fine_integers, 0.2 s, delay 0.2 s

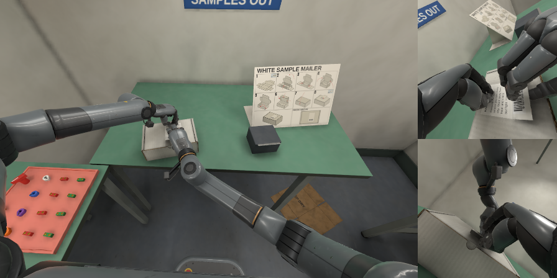R 584 179 110, 70 35 -63, 56 27 78, 21, tips 17 27 124, 25 65 124, 6 65 124, -13 40 67. L 667 197 97, 10 -10 -99, -71 69 -14, 0, tips 17 -42 121, 24 -52 124, 6 -49 123, -14 -43 56. Base. Head 3 50. Camera 128 4 646, 64 3 -77, 5 -100 0
58387,17907,10985,13169,21106,10202,2075,1727,2742,12379,2512,6462,12442,560,6473,12419,-1308,3998,6662,66727,19736,9657,-11932,28369,-2050,0,1661,-4183,12087,2390,-5168,12411,560,-4870,12299,-1354,-4269,5642,0,0,0,504,8716

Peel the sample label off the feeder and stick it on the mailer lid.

53080,16449,13391,13165,21113,10192,2079,1720,2791,12392,2540,6421,12444,560,6427,12432,-1320,4004,6610,66639,19808,9457,-11936,28367,-2020,0,1583,-4305,12023,2389,-5000,12404,560,-4814,12299,-1348,-4321,5538,12,0,3,497,8716
